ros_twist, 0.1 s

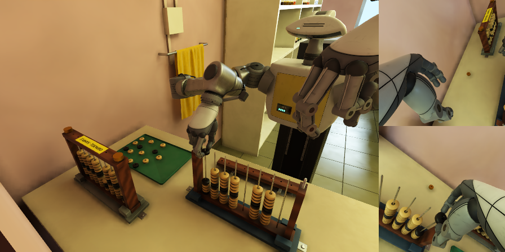R 654 -75 205, 0 0 -100, 99 17 0, 13, tips 16 30 122, 18 71 124, 7 47 70, -11 45 62. L 702 211 433, 0 0 -100, -87 50 0, 54, tips 13 -16 134, 26 -86 135, 6 -86 135, -11 -44 71. Base. Camera 1015 250 577, -59 -64 -49, -71 70 -6

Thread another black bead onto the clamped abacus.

right_twist: {linear: {x: 0.001, y: -0.018, z: 0.110}, angular: {x: 0.00, y: 0.00, z: 0.00}}
right_gripper: {position: 0.021}
right_thumb: {thumb_x: 0.000, thumb_y: -0.013, thumb_z: 0.000}
right_index: {index_x: 0.000, index_y: 0.013, index_z: 0.001}
right_middle: {middle_x: 0.000, middle_y: -0.010, middle_z: 0.040}
right_ring: {ring_x: 0.000, ring_y: -0.010, ring_z: 0.037}
left_twist: {linear: {x: 0.000, y: 0.000, z: 0.000}, angular: {x: 0.00, y: 0.00, z: 0.00}}
left_gripper: {position: 0.054}
left_thumb: {thumb_x: 0.000, thumb_y: 0.000, thumb_z: 0.000}
left_index: {index_x: 0.000, index_y: 0.000, index_z: 0.000}
left_middle: {middle_x: 0.000, middle_y: 0.000, middle_z: 0.000}
left_ring: {ring_x: 0.000, ring_y: 0.000, ring_z: 0.000}
cmd_vel: {linear: {x: 0.000, y: 0.000}, angular: {z: 0.00}}
